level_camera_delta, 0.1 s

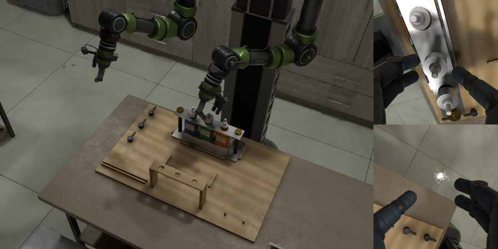R -331 1012 1218, -40 88 26, -7 -31 95, 47, tips 0 -33 146, 12 31 147, -12 31 147. L 101 1103 1089, 5 100 0, -77 4 -63, 40, tips 0 29 145, 12 -28 146, -12 -29 146. Base. Camera 1298, 1 73 68, 100 -1 0

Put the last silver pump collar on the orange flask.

R525520476517457517499t500500500i500500500m500501500 L536466483500476501502t500501500i500499500m500499500 B500500500
